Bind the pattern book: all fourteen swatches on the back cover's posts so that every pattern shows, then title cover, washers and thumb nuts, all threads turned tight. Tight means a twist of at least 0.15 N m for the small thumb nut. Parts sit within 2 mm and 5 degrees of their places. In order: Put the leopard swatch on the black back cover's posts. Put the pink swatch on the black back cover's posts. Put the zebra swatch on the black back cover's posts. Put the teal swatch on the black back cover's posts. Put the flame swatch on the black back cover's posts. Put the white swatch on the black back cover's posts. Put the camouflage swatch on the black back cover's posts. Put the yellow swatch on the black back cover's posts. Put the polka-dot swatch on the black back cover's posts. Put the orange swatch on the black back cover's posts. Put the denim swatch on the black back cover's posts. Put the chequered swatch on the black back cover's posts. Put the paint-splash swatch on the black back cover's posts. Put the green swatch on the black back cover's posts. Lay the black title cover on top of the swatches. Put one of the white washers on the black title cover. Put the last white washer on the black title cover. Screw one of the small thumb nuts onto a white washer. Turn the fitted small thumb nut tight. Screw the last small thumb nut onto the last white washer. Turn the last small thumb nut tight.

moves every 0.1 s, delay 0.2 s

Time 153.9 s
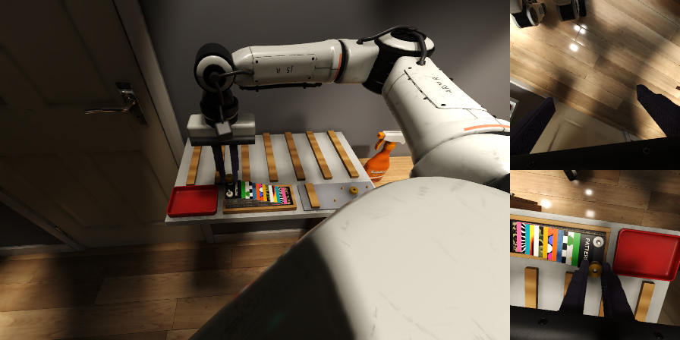C546 R484599336500600500403500525020e559531342 L399556254500600500424500435128e390502181 E460546

R500500500500552500500
R500500500500552500500
R500500500500552500500e500496500
R500500500500552500500
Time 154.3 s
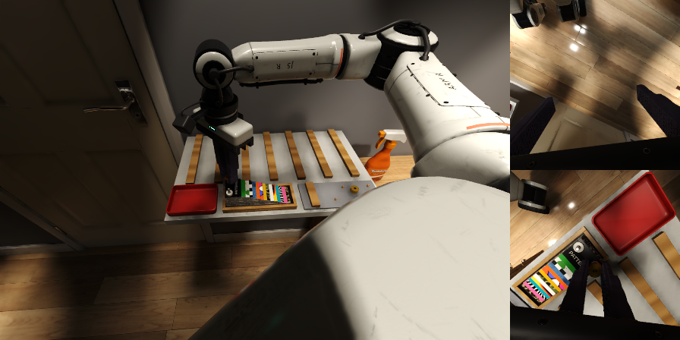C546 R484600336500600500442500582020e559531342 L399556254500600500424500435128e390502181 E460546

R500500500500552500500
R500500500500552500500
R500500500500552500500e500495499
R500500500500552500500
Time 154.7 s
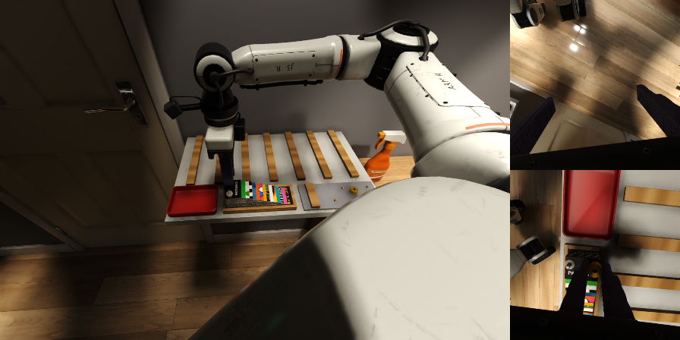C546 R484601336500600500528500596020e559531342 L399557254500600500424500435128e390502181 E460546

R500500500500552500500
R500500500500552500500
R500500500500552500500
R500500500500552500500e500497500
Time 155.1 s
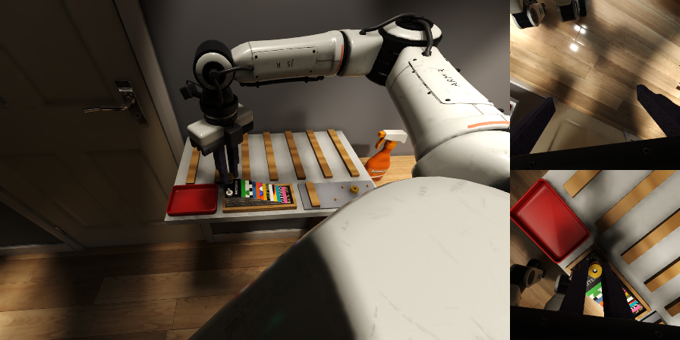C546 R484600336500600500584500555020e559529342 L399556254500600500424500435128e390502181 E460546

R500500500500552500500
R500500500500552500500
R500500500500552500500e500495499
R500500500500552500500
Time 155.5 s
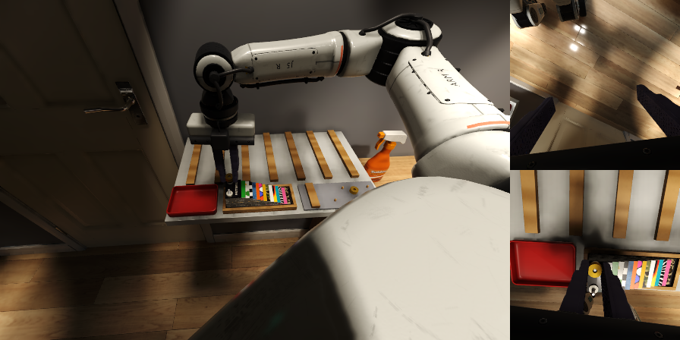C546 R484601336500600500597500478020e559529342 L399557254500600500424500435128e390502181 E460546

R500500500500552500500
R500500500500549500500
R500500500500530500500
R500500500500510500500
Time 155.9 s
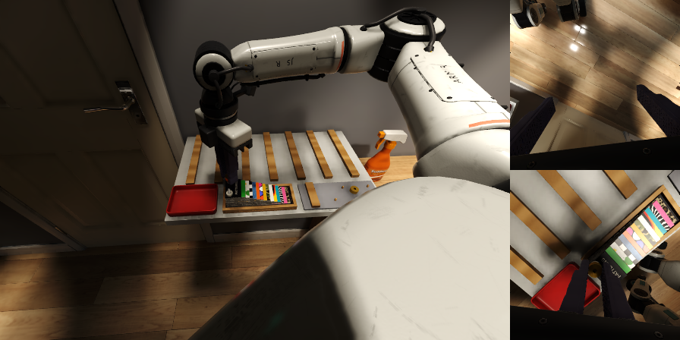C546 R484600336500600500544500410020e559527341 L399557254500600500424500435128e390502181 E460546

hold
hold
R500500500500500500510
R500500500500500500508
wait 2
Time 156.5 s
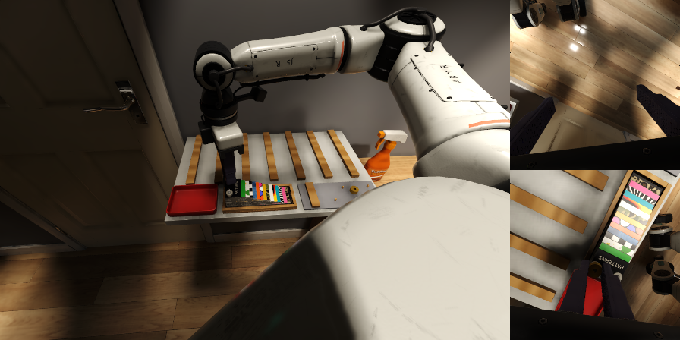C546 R484600336500600500536500407020e559527341 L399557254500600500424500435128e390502181 E460546

hold
hold
R500500500500496500500
R500500500500478500500
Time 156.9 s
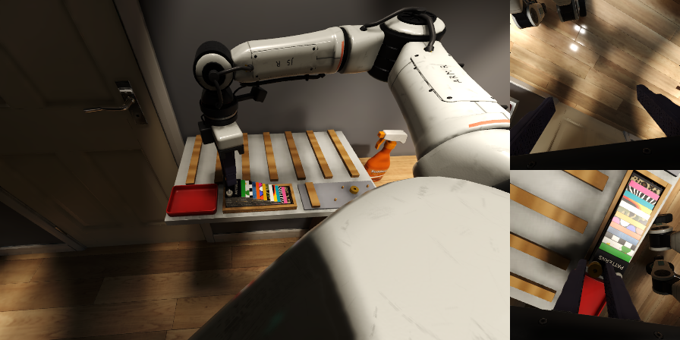C546 R484600336500600500536500407028e559527341 L399557254500600500424500435128e390502181 E460546

R500500500500459500500
R500500500500451500500e500500500
R500500500500449500500
R500500500500449500500
